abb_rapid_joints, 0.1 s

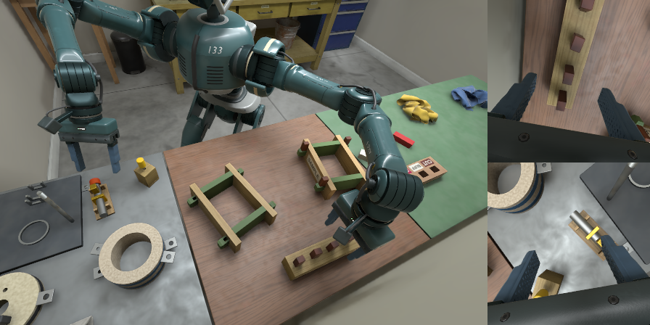R joints 122 14 -119 81 -69 57 36, 571 -16 153, 37 18 -91, 42 -91 -1, 76. L joints 113 70 -105 61 -87 100 -52, 453 585 128, 0 0 -100, -67 -75 0, 76. Torso joints 264. Base. Camera 747 428 634, -59 -21 -78, -43 90 8
T_ROB_R: MoveAbsJ [122.3,14.2,-118.6,81.5,-69.1,57.1,36.1], vmax, fine, tool0;
T_ROB_R: g_MoveTo 75.9;
T_ROB_L: MoveAbsJ [113.2,70.3,-104.7,61.1,-86.8,99.9,-51.7], vmax, fine, tool0;
T_ROB_L: g_MoveTo 76.0;
Set_torso [263.8];
Set_base [0.0,0.0,0.0];

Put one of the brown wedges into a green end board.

T_ROB_L: MoveAbsJ [113.6,70.4,-106.0,61.4,-86.2,99.1,-51.6], vmax, fine, tool0;
Set_base [0.1,0.1,0.0];
